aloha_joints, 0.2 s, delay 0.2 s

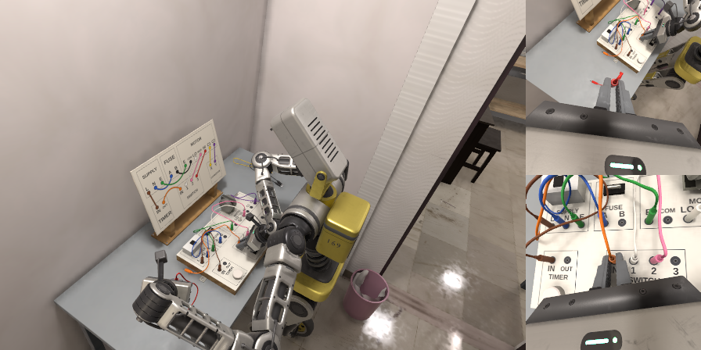R joints 80 -12 -117 119 37 -97 127, 273 85 896, 62 13 -78, 20 -98 0, 11. L joints -54 68 90 96 124 -112 -62, 250 477 1156, 29 -61 -74, -91 -42 0, 11. Torso joints 452. Base. Camera -110 828 1960, 31 -71 -63, -86 -49 12
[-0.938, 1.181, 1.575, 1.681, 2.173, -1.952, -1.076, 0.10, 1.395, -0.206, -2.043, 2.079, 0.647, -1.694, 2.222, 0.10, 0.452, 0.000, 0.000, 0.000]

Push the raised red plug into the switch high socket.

[-0.938, 1.182, 1.578, 1.681, 2.174, -1.954, -1.074, 0.00, 1.412, -0.205, -2.033, 2.085, 0.681, -1.682, 2.220, 0.23, 0.451, 0.000, 0.000, 0.000]
